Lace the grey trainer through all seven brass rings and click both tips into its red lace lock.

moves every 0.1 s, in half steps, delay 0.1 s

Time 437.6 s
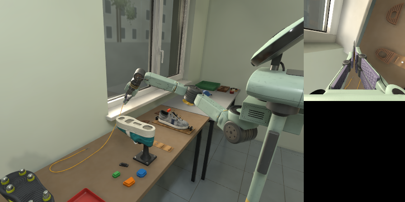C519 R457604550458585532585549480003e568577516

B501495501
B501494501
B501493502
B501492503
B501491503
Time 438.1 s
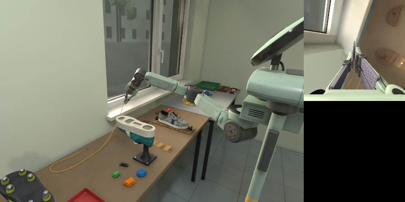C519 R457604552458585531585549481003e569577518

B501490502
B502489502
B502489503
B502489503
B502490503
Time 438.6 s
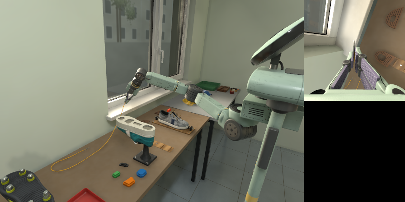C519 R459604555457585531585549482003e571577522

B502490502
B501490502
B501491502
B501492503
B501493502
